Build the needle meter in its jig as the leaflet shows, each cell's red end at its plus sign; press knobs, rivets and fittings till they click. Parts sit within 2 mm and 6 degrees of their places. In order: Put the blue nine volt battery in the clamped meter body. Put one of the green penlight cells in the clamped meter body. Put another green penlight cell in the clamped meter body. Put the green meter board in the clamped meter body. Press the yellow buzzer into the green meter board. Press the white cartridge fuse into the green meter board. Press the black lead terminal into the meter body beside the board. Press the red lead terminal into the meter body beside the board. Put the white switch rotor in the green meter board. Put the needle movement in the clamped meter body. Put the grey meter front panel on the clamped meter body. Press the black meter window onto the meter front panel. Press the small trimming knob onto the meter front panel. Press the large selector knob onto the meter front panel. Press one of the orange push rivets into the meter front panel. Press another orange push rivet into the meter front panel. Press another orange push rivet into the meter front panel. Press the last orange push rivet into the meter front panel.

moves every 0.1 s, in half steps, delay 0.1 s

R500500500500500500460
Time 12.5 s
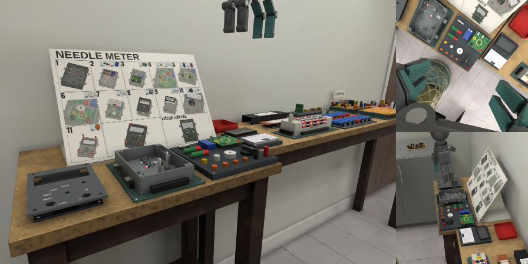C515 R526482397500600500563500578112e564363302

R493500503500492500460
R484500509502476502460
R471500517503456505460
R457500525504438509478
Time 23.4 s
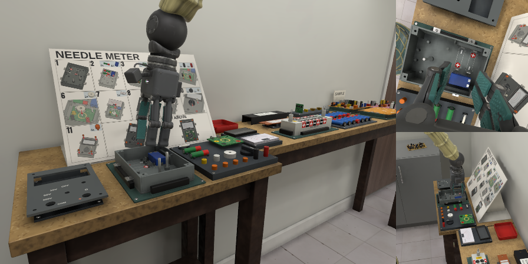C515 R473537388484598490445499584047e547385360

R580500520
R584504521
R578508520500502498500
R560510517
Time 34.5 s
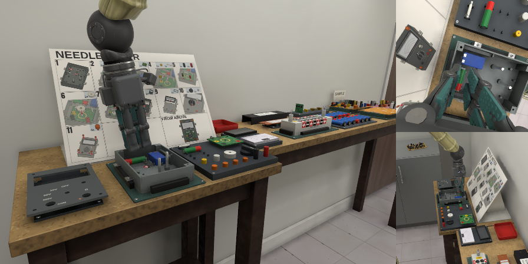C515 R463539387514598510555500417017e523393341

Re504496499
hold
R500500500
hold
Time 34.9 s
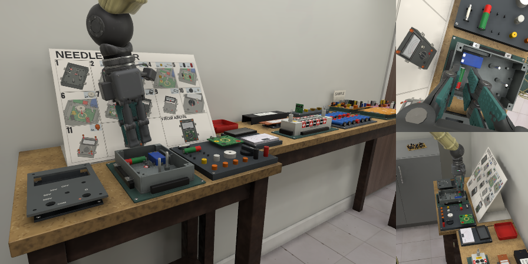C515 R464537387515598509555500417017e525392340

hold
R518500511500500500505
R543500522
R571498537e536480525
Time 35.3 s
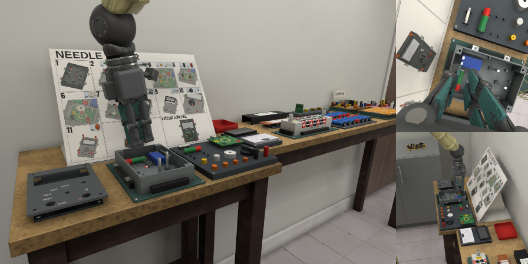C515 R466538388515598510555500417022e526392341

R587500546e545476532
R595504550e548478537
R593506547e545480534
R576506540e534488526
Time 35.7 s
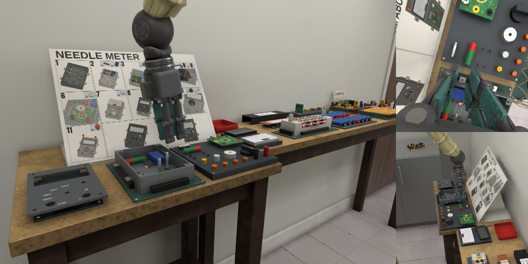C515 R485538398514599509555500417022e535387347

R556510528e523494520
R534512516502500498500e510500514
R517510509e501502506
R508506503e496502501
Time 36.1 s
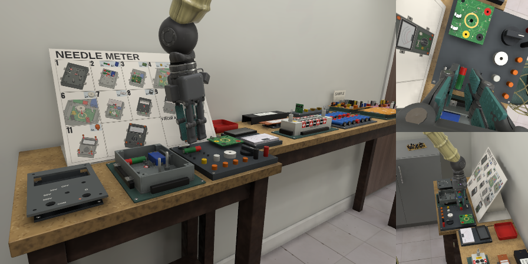C515 R495540404514598510556501417022e540385353

R504504501500500500500e496502499
Re498502500
R500502500
hold
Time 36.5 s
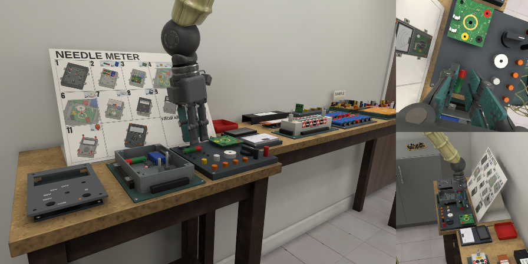C515 R496541404514598510555500417022e540386353

hold
R498514498
R498528498
R500528500
R500518500
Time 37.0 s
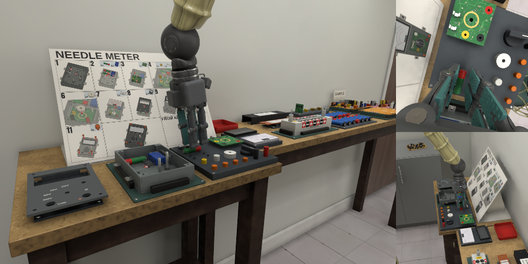C515 R496544404514598510555500417022e538388354

R500510498
R500506498
R500502500
hold
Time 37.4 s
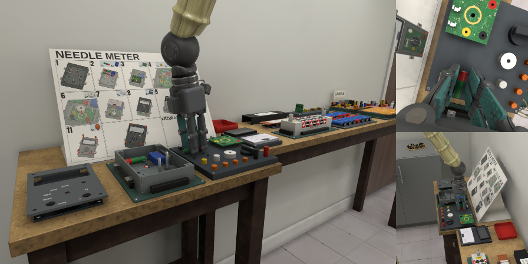C515 R496547404514598510555501417022e536389354

hold
hold
R498500500500500500478
hold
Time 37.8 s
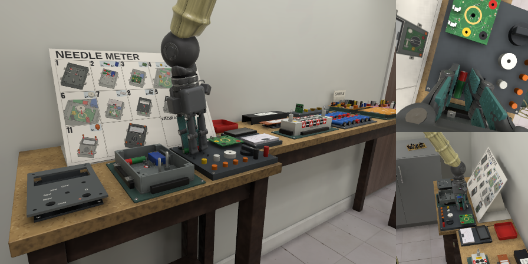C515 R496547404514598510555501417021e536389354

hold
hold
R500496500
R500476498
R495454495
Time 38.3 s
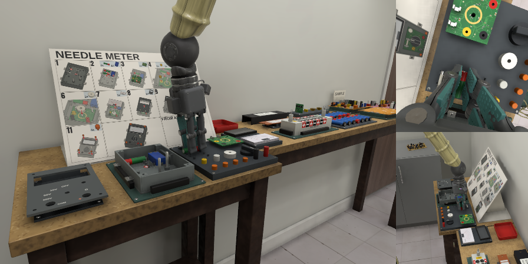C515 R496547404514598510555500417013e536389354

R477444480e523472476
R456444464
R434460448
R420480435
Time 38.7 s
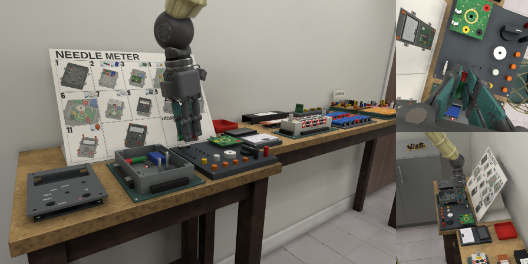C515 R491536400514598510555501417013e540384349

R413500429e455514457
R419512433e453522467
R436524448e458526476
R458530464e464526487
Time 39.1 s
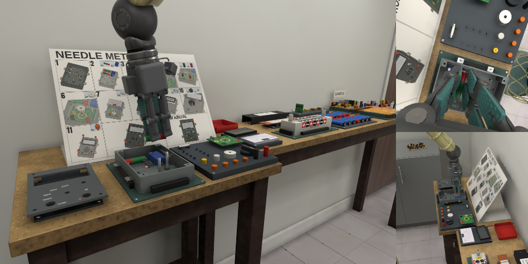C515 R474535386515598510555500417013e531386338

R477528482e476520500
R491518494
R498512498
R500506498
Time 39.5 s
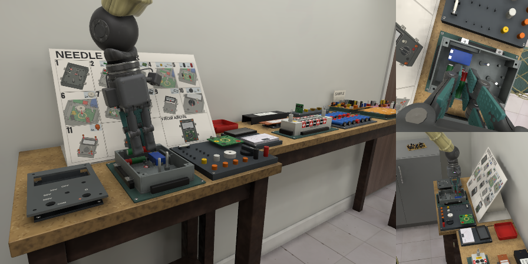C515 R468540381515598510555500417013e525391337

hold
hold
R502500500
hold
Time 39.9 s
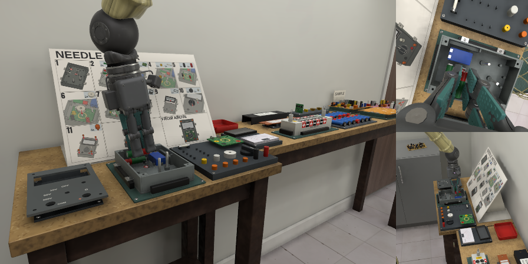C515 R467541381514598510555500417013e524391337

hold
hold
R500506500500502500500
R498514498
R498520498
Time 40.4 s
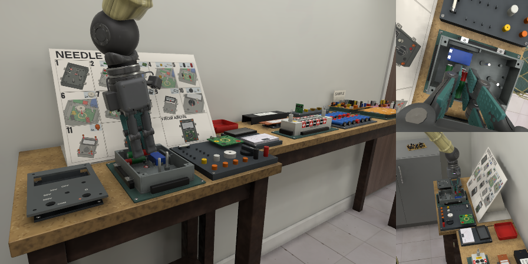C515 R468542381514598510555500416013e524391337

R500520500
R502516500
R500514500
hold
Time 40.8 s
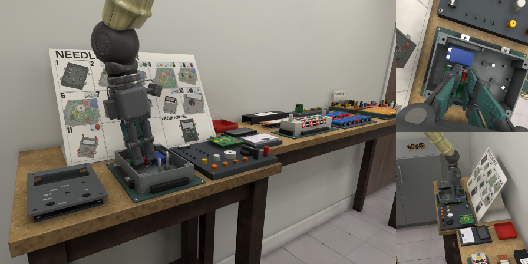C515 R468546381514598510555500416013e522394338

hold
hold
R500506500
R500514498
R500522498
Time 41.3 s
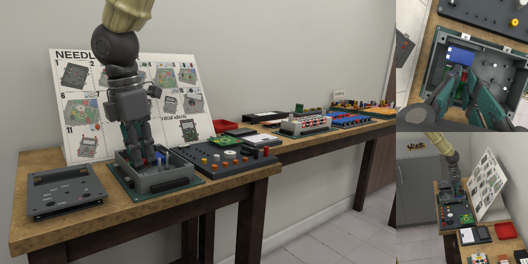C515 R467547381514598510555501416013e521394338

R500524500
R502518500
hold
R502510500
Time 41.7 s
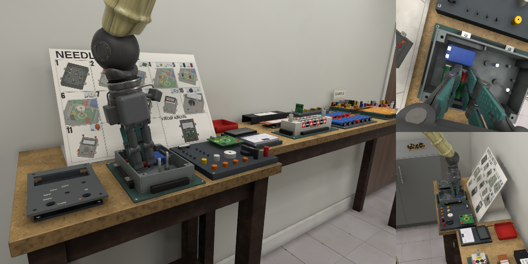C515 R467549380514598510555501416013e520395338

R502502500
R502500500
hold
hold
R502500500500498500510
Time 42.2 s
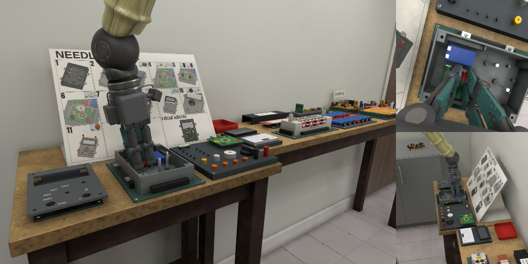C515 R467549380514599510555500416013e520395338

R502500500500498500504
hold
hold
R498492500
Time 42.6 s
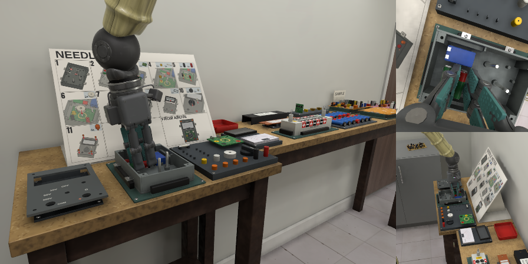C515 R468549380514599510555500417017e520395338

R498480500e512490502
R500468500e518482499
R502458498e523476494
R500458498
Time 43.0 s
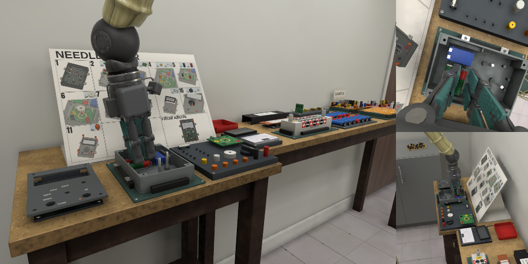C515 R468544381514599510555501417017e523393338

R500464500
R500478500
hold
hold
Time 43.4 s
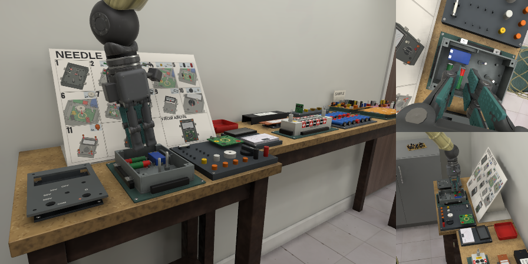C515 R468537380514599510555501417017e526389336

hold
R510500512500490500522
R524500527498476500500
R540500548498458502500
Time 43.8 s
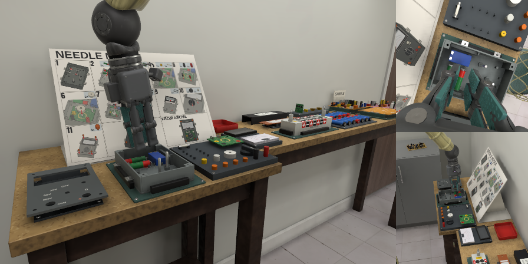C515 R469537382514598511560500420029e527389337

R553500564495442503500e568484583
R564500573495432503500e589484605
R569500579495426503500e602490612
R571500580493424503500e608498613
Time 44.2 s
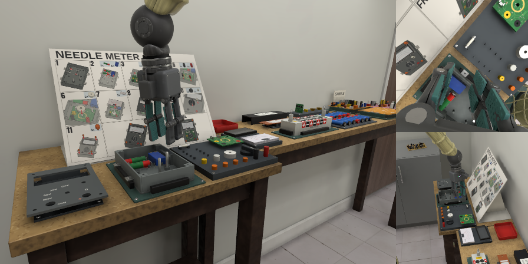C515 R481537396506599512588500453039e541386353

R571500580494424501500e618508615
R569498579494424501500
R567500577494426499500
R564502573496430499500
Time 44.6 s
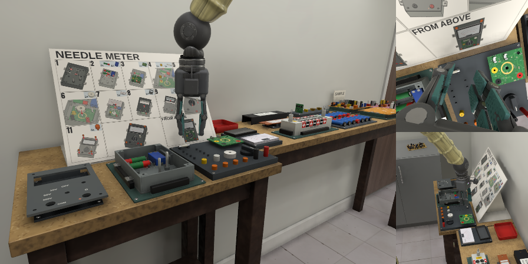C515 R496537413499600509600501508039e566387378

R559506568496436497500e611544583
R546508551496450497500e586542564
R532510536498466498500e555532542
R516508521500480498500e526518523
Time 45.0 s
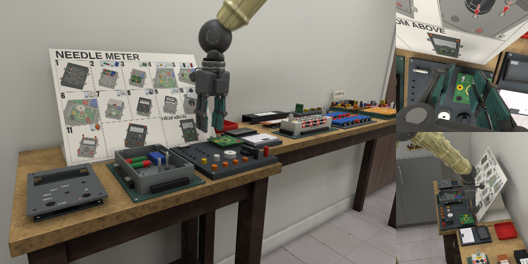C515 R507539427496600505587501549039e590396396

R506506509500490500500
R504504503500496500500
R502504500
hold
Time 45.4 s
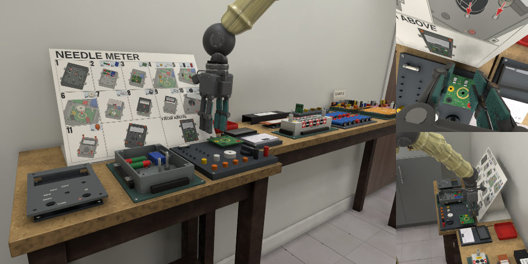C515 R509540429496600505584501555039e594399400

hold
hold
hold
R500510500500498500500
R500518500
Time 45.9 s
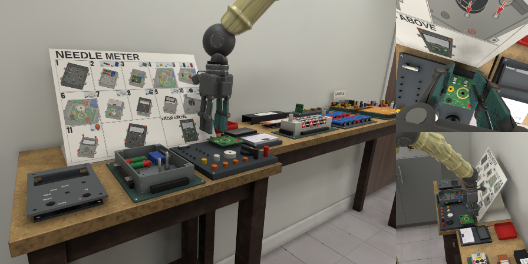C515 R509540429496600505584501555039e594399400

R500518502
R500512500
R500508498
hold
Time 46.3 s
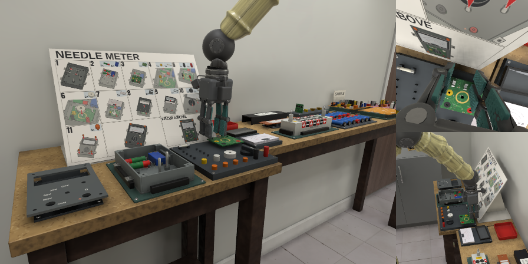C515 R509544429496600504583501556039e592401401

hold
R500500500
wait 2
R500498500500500500484
hold
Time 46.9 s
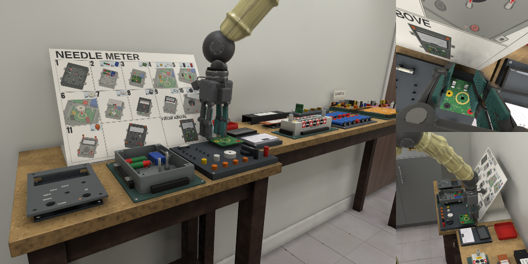C515 R509544429496600505583501556039e592401401

hold
hold
R498496498
R497478495500500500492
R492458488
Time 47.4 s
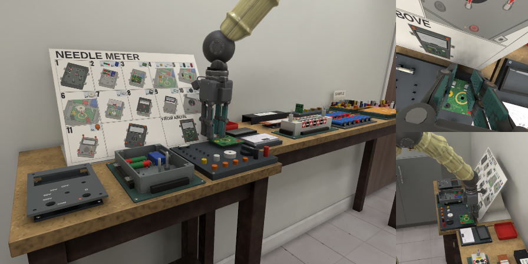C515 R509544429496600504583501556029e592401401

R476450465e500474476
R458452442e479470468
R443466423e456470462
R437480411e442476461
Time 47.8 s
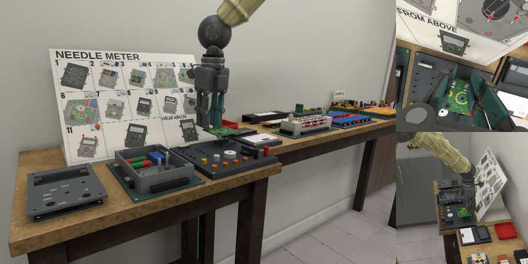C515 R505535423496600505583501556029e591395396

R435494407e434482462
R435498407e431486463
R433500409e431488463
R433500409e430490459
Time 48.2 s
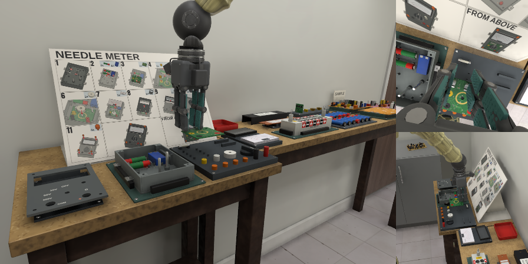C515 R491532403497600505583500556029e577390387

R435504409e431494457
R439506412e432498459
R448510428e443502467
R461512448e456504476
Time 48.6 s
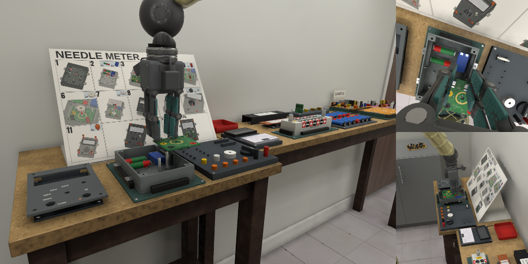C515 R475533381497600505583500556029e558389375

R477512469e472506487
R489510484e485504495
R497508493500502500500e492504499
R498504498e496502499
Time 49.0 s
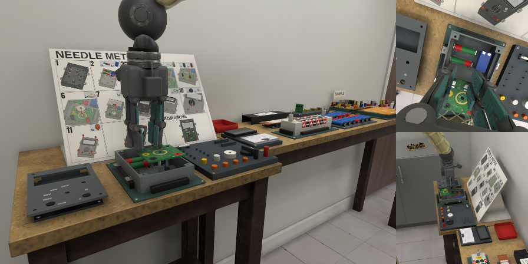C515 R471536376496600504583501556029e554390373

Re500502502
R500500500
hold
hold
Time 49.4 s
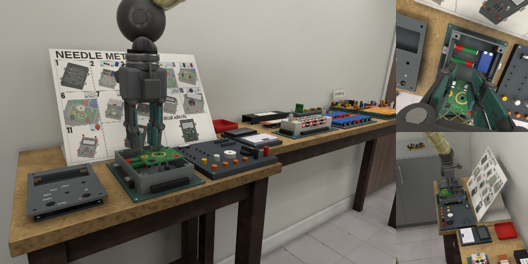C515 R471536375497600505584500555029e553390373

hold
R500502500500498500500
R500506500498498500500
R500510500498498500500
R500512500
R500508500
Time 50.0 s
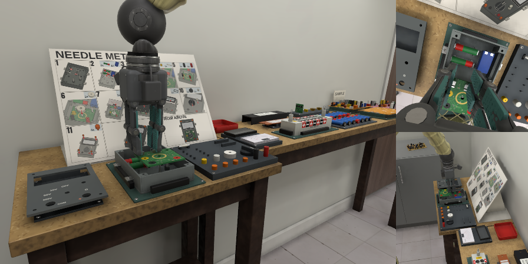C515 R471538375497600504583501556029e553391375

hold
hold
R500508500
R500516500
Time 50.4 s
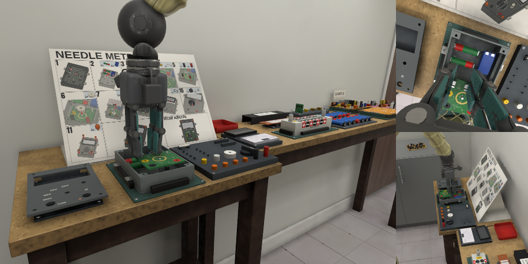C515 R471539376497600504583501556029e552392375

R500520500
R500520498
R500520498
R498518500502500500500
